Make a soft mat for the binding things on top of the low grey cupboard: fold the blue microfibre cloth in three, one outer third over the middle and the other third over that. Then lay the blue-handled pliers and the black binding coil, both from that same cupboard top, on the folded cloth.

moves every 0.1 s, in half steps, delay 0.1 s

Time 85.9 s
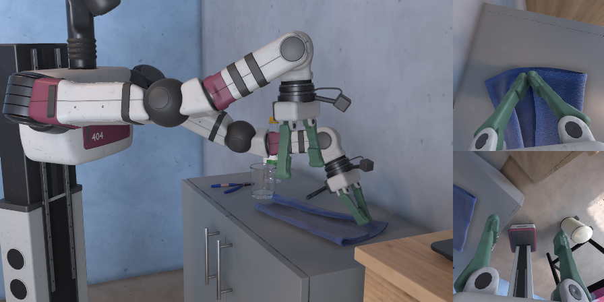C513 R534562477507600494436500423100e474530476 L582609540543585469442500419001e507566588

L521480574494478489500
L527496582495480491532
R500500500 L523504570496484494500
L516504550498488495500
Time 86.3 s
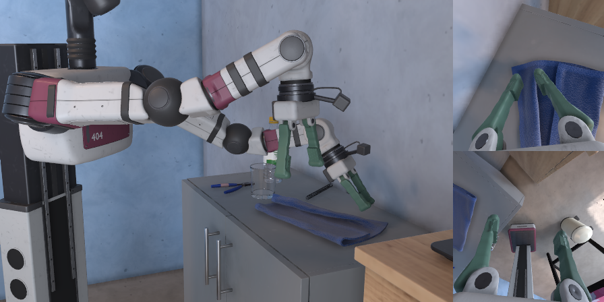C513 R534562478507600494436500423100e474530476 L587604555554580473455500411027e506570599

L509500525
hold
L498500499
hold
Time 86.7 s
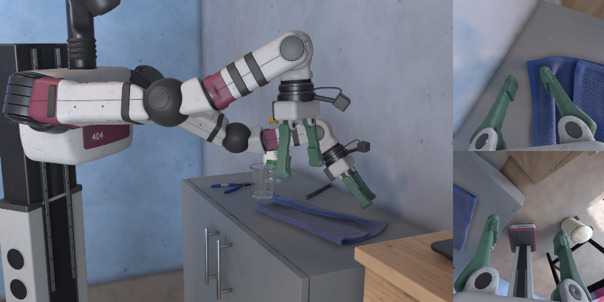C513 R534562478507600494436500423100e474530476 L589604562557578475460500408043e505570603

hold
L510514496501500503500
L521528491502500505500
L522532489502500505500
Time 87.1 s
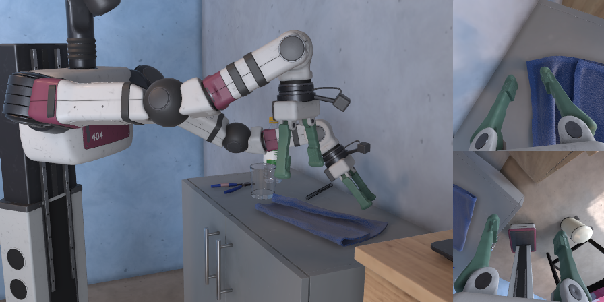C513 R533562478507600494436500423100e474530476 L590605562557579475460500408043e506569602

L518532492502500505500
L510530496
L501526498500500500491
L497514497
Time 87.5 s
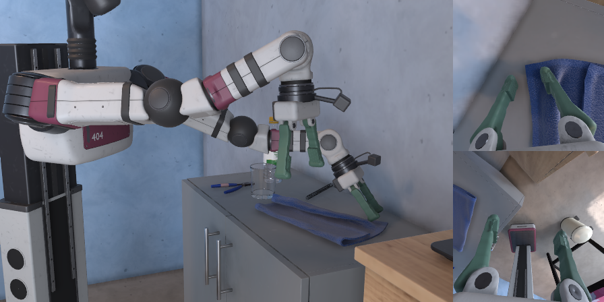C513 R534562477507600494436500423100e474530476 L594613560553581476459500409043e509564596

L497504492500498500482
L496502490
L496502490500500500473
L495502491
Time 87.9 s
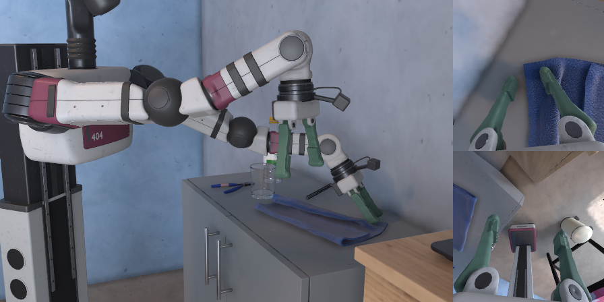C513 R534562478507600494436500423100e474530476 L593614558554581476460500408040e509565595

L497502492502500501476
L497502492
L497500492500500500492
L495500491
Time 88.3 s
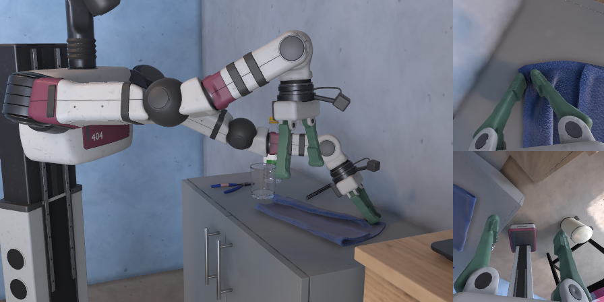C513 R534562478507600494436500423100e474530476 L593615556554581477460500408007e508565594

L495500491500500500495
L498502495
hold
hold
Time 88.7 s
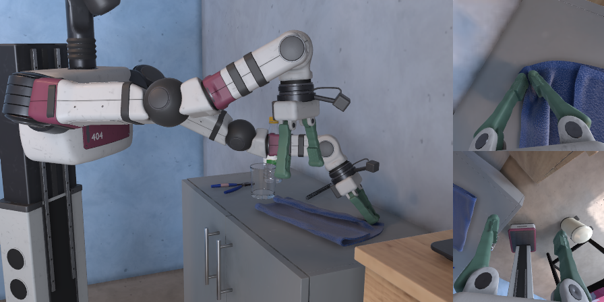C513 R534562478507600494436500423100e474530476 L592615555554581477460500408003e508566593

hold
L494484493502504505500
L488466488506508511500
L482450482508512516500
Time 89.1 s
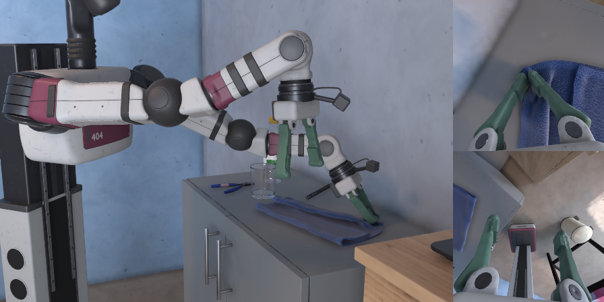C513 R534562478507600494436500423100e474530476 L591614554552582477459500409002e508566593

L473446476509514519500
L467448469509516519500
L463456463508518516500
L458466459507520514500
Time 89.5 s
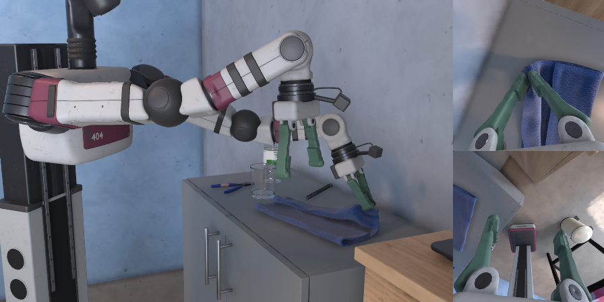C513 R534562478507600494436500423100e474530476 L586603549539589478450500413002e511558590

L456476456508522512500
L454492455508522512500
L452508454508520512500
L457522458509520510500
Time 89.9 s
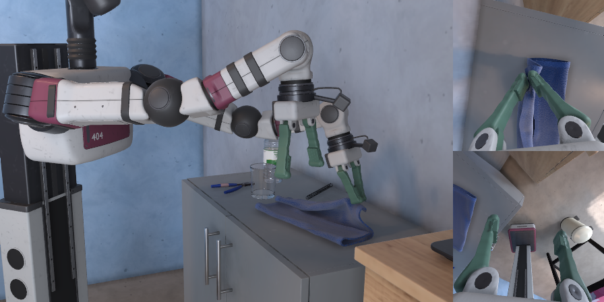C513 R534562478507600494436500423100e474530476 L576598540527594478437500422002e511556584

L463534465509520510500
L472540473506516507500
L480540481501512503500
L486538486500508500500
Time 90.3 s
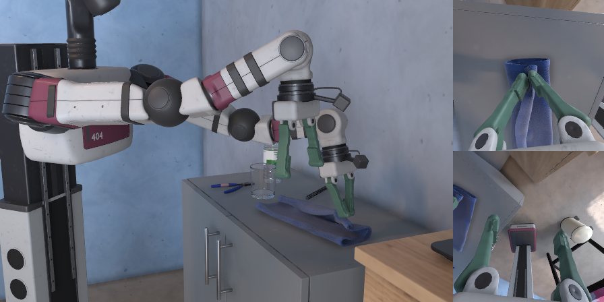C513 R534562478507600494436500423100e474530476 L568604532518597481427500432002e510557577

L491534490500506500518
L495520496500504500500
L496506498500502500532
hold
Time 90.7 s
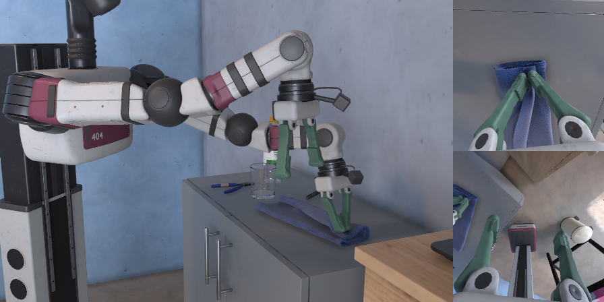C513 R534562478507600494436500423100e474530476 L566611530517597481424500435002e508559576

L498500499500500500534
L498498499
L498496499
hold
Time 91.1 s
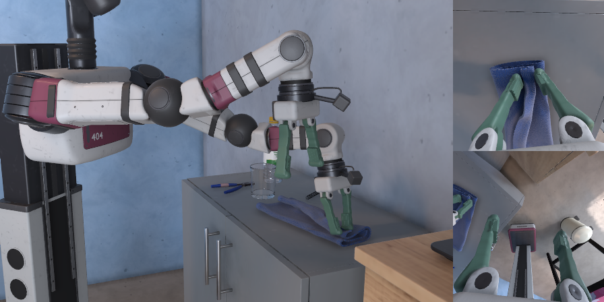C513 R534562478507600494436500423100e474530476 L566611529517597481424500436028e508560576

hold
hold
hold
hold
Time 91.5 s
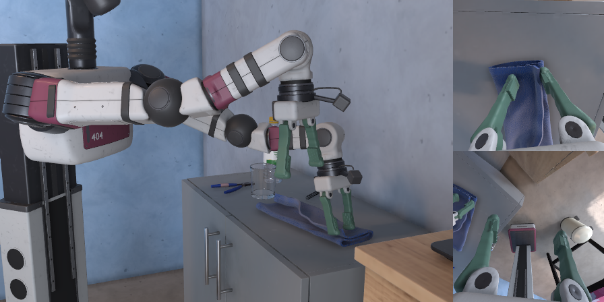C513 R534562478507600494436500423100e474530476 L566611529517597481424500436039e508560576

hold
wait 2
L492478503
L484458508498500499503
L472450525
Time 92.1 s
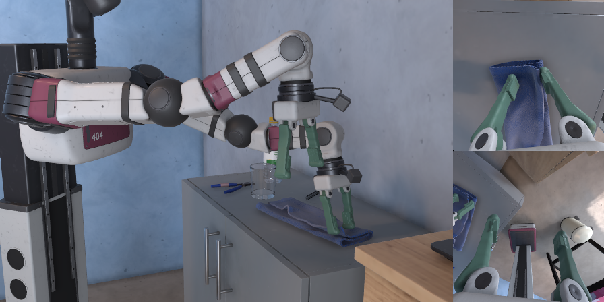C513 R534562478507600494436500423100e474530476 L565609529517597481423500436039e508561577

L463454543498502499500
L455470566498504499500
L450486585498504499500
L448496593496504498500
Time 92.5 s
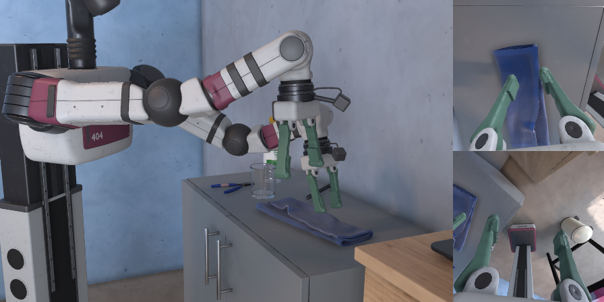C513 R534562477507600494436500423100e474530476 L557599538518596479423500437042e506569587

L448500593496504498500
L447504593498504499500
L447506593499504502500
L447510593499504502497
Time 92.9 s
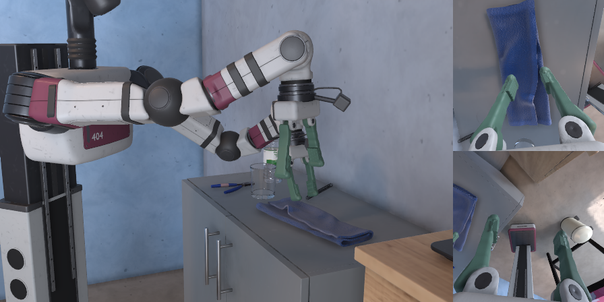C513 R534562478507600494436500423100e474530476 L546599559520595476421501439042e499577609

L448512593501504503500
L449512592501504503500
L452512584499504502500
L460510566
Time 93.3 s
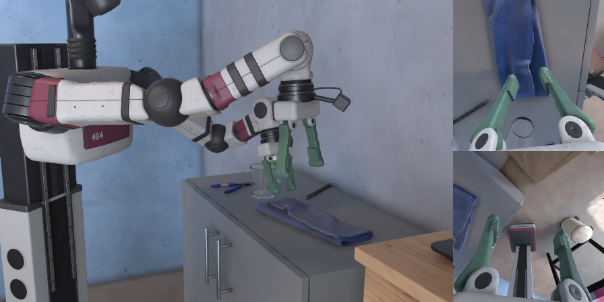C513 R534562478507600494436500423100e474530476 L535601579519595475419501441039e489574633

L472506547502502501500
L486504524502502501500
hold
hold
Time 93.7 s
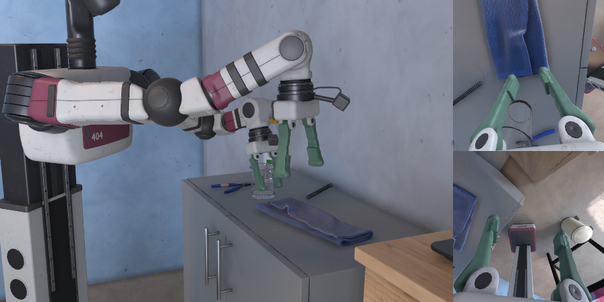C513 R533562478507600494436500423100e474530476 L528603590518595475418501443039e481568646

hold
L506512492
L511526483
L513532479
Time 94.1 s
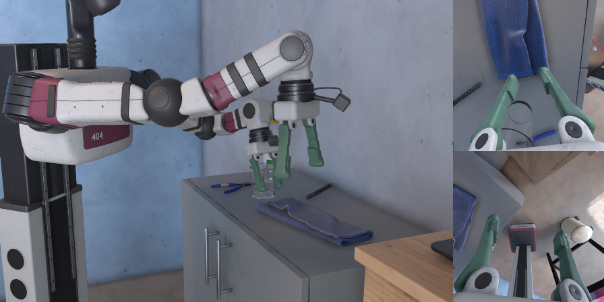C513 R533562478507600494436500423100e474530476 L529604589518595475418500443039e482569645

L510532480
L507530488
L505526493500500500491
L504516500
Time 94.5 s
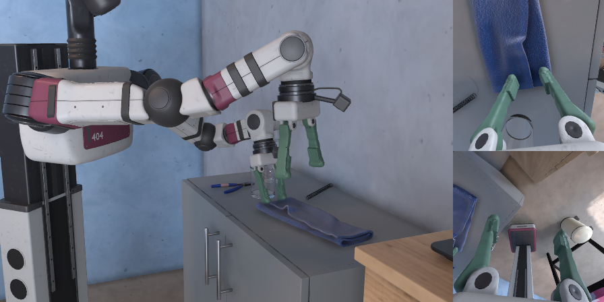C513 R534562477507600494436500423100e474530476 L531611585518595475418500443039e482576639

L507504505500500500490
L508500506
L508500506500500500490
L508500506498500499490
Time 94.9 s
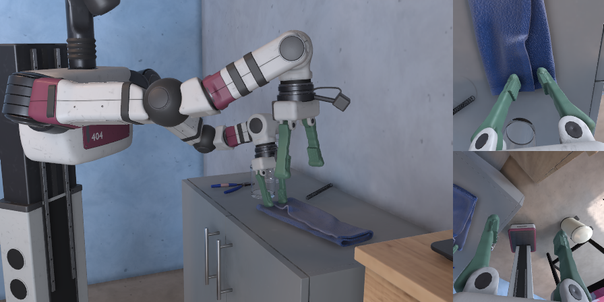C513 R534562478507600494436500423100e474530476 L533613586517595475418500443030e482577638

L508500506498500499490
L508500506500500500490
L507500505500500500492
L505500504501500498494
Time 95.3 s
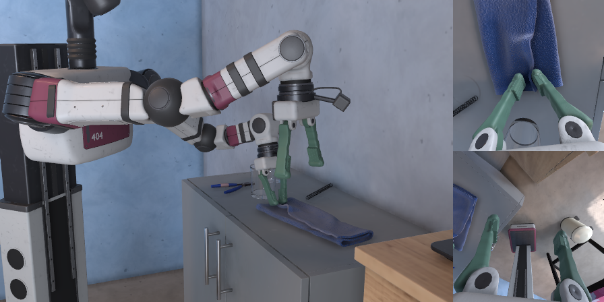C513 R534562478507600494436500423100e474530476 L535613587517595474418500443012e482577639

L505502504
L503500503500500500495
hold
L500500500
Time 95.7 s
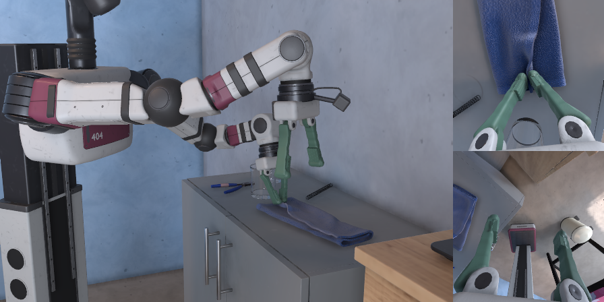C513 R534562478507600494436500423100e474530476 L535613588518595474418500443002e482576639

hold
hold
L491492496
L484484491
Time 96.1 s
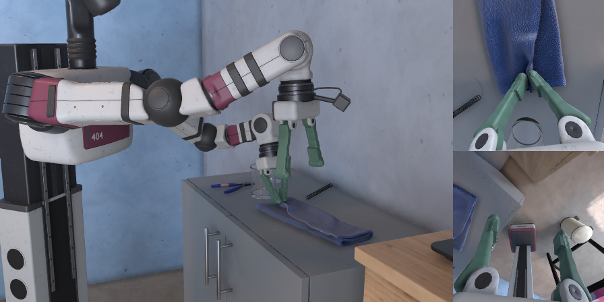C513 R534562478507600494436500423100e474530476 L536613588518595474418500443002e482576639

L477486488
L473494487
L472500489
L476504490500500500518
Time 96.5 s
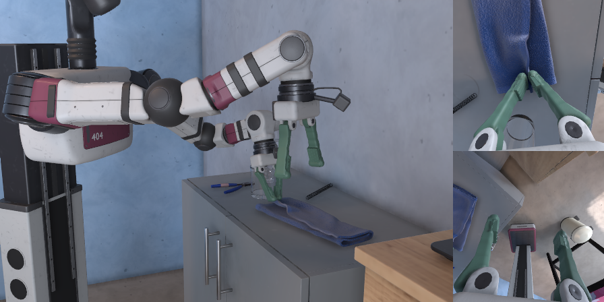C513 R534562478507600494436500423100e474530476 L531611585518595475418500443002e481576640

L485504494
L495502496499500502532
L497500497
L496500498500500500536
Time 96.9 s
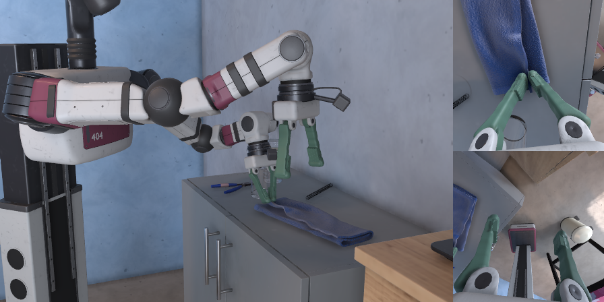C513 R534562478507600494436500423100e474530476 L528611584518595474418500443004e480577640

L496498498
L496496498
hold
hold
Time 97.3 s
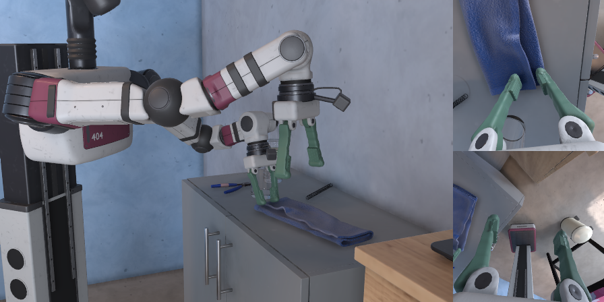C513 R534562478507600494436500423100e474530476 L527611583518595474418500443034e480577640

hold
L500498500
R500490500e500492500 L498490499e501492498
R500474500e500476500 L498474499e501476498
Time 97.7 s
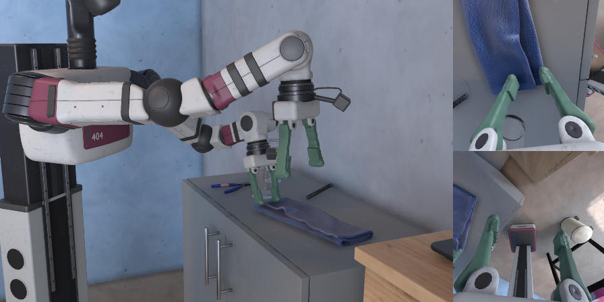C513 R534561478507600494436500423100e474529476 L527610583518595474418500443040e480577640

R498458499e500462500 L500460500e503462499
R498450499e500452500 L500450500e504456500
R500454500e500454500 L500454500e504458500
R500460500e500460500 L500460500e501462498
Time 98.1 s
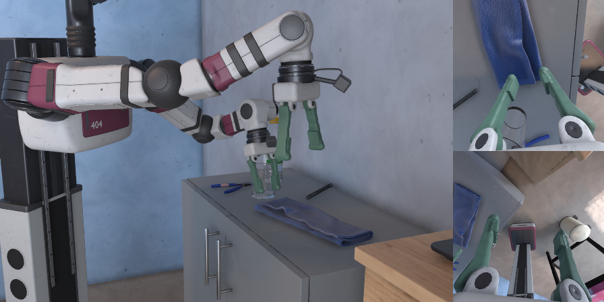C513 R533552478507600494436500423100e474522477 L527601583518595475418500443040e481570640

R500464500e500466500 L500464500e499464497
R500466500e500466500 L498466499e499464497
R500474500e500474500 L498474499e494470498
R500488500 Le495484496
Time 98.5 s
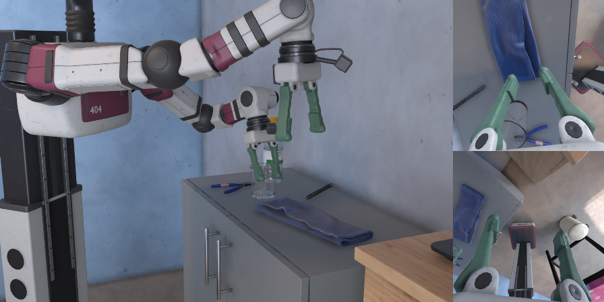C513 R534545478507600494436500423100e474513477 L527593583518595474418500443040e481561640

hold
hold
hold
hold
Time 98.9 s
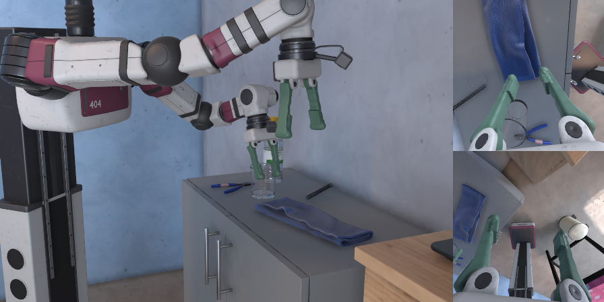C513 R534544478507600494436500423100e474512476 L527593583518595474418500443040e480560640

L492492520499494502493
L482486543501488503491
L471480564502480505500
L463474580501474507500
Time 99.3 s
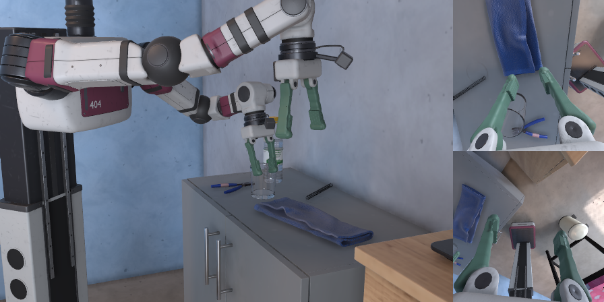C513 R534544477507600494436500423100e474512476 L524591589518595476422499438040e478555645

L455476588504470512500
L452482586507468516500
L454494580511466515500
L458508576513464516500
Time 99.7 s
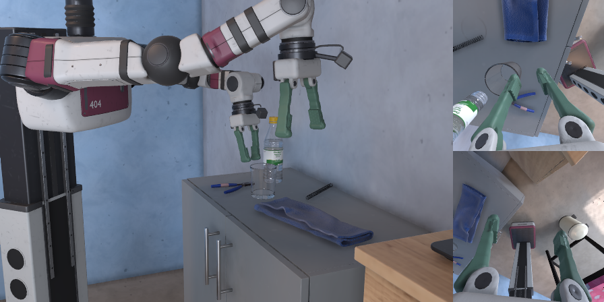C513 R534544478507600494436500423100e474511477 L514586608514598484439496421031e470530661

R501500498 L463522573511462515500
L468534573509462515500
L471544575508462512500
L471550575506462511500
